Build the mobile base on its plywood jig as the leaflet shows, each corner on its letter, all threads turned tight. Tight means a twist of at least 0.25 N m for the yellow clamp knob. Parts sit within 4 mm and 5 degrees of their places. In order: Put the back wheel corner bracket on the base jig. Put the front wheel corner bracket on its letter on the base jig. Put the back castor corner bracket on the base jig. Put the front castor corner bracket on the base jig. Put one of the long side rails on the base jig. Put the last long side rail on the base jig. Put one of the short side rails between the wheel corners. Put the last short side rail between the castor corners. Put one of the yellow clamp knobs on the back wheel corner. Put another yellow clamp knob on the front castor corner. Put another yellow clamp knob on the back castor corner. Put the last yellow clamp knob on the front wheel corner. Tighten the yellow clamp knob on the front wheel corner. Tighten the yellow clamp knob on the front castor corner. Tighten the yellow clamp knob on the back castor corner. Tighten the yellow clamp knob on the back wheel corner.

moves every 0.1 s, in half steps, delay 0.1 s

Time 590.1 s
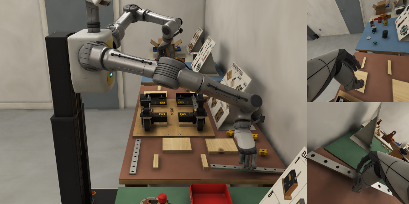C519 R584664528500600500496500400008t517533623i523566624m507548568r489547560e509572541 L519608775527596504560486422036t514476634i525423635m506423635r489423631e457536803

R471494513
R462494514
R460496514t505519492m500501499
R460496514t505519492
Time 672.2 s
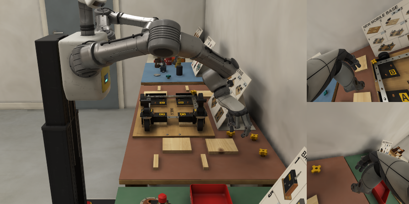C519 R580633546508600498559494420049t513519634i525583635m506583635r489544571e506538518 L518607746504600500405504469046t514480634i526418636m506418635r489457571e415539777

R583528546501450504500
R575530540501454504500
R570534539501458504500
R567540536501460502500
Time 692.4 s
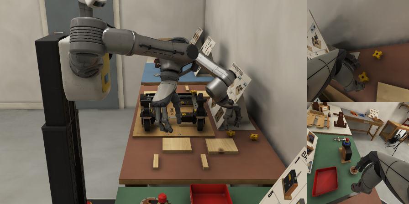C519 R512608506527596495436514424046t513519634i526582636m507582635r489544571e450530482 L587656613500600500422500437049t513482634i526416636m507416635r489457571e526572667

L498498507
hold
hold
hold
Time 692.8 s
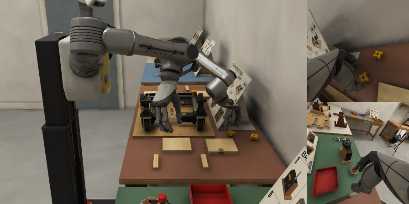C519 R513608506527596495436514424046t513519634i526582636m507582635r489544571e450530482 L588657614500600500422500437049t513482634i526416636m507416635r489457571e526572668

L497504503
L497510503
L497520505
L499528504
L499528502
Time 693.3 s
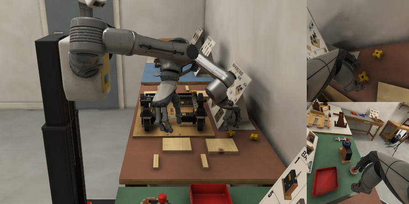C519 R513608506527596495436514424046t513519634i526582636m507582635r489544571e450530482 L587659614500600500422500437049t513482634i526416636m507416635r489457571e526573667

L499520502
L497508503
hold
hold
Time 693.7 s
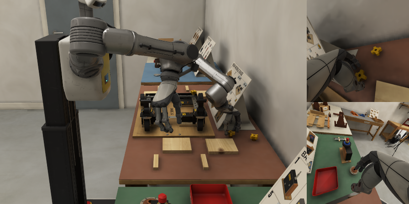C519 R513608506527596495436514424046t513519634i526582636m507582635r489544571e450530482 L588664614500600500422500437049t513482634i526416636m507416635r489457571e525577666

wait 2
Lt501497500i500504500m500503500
Lt501495500i500506500m500505500
Li500506500
Lt501496500i500506500m500505500
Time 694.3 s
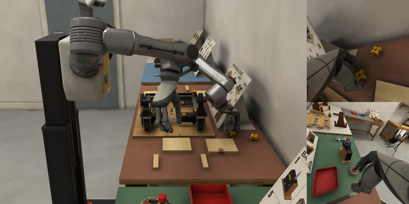C519 R513608506527596495436514424046t513519634i526582636m507582635r489544571e450530482 L587664614500600500422500437042t514479634i526421636m506420635r489457571e525576666

Lt501496500i500506500m500505500
Li500506500m500505500
Lt501497500i500507499m500505500
Lt501496500i500507499m500505500
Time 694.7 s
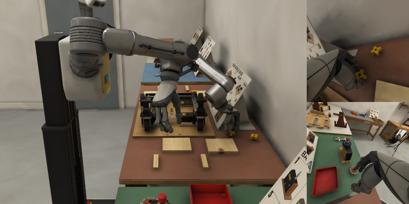C519 R513608506527596495436514424046t513519634i526582636m507582635r489544571e450530482 L587664614500600500422500437030t515474634i526429636m506426635r489457571e525576666

Li500506500m500505500
Lt500499500i500502500m500505500
Li499500500m501500500
Lt501491498i499503499m500503499r500500499
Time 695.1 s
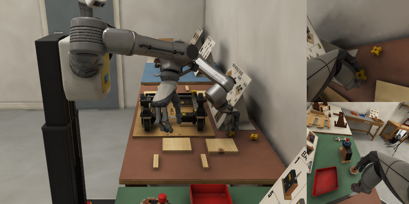C519 R513608506527596495436514424046t513519634i526582636m507582635r489544571e450530482 L587663614500600500422500437026t515474634i526433636m506430636r489457571e525576666

Lt502482496i499507498m500506497r500500497
Lt502477494i499511497m499510496
L499494502t502480494r500500497
L499490502t502479494i498512496m499511496r500500497
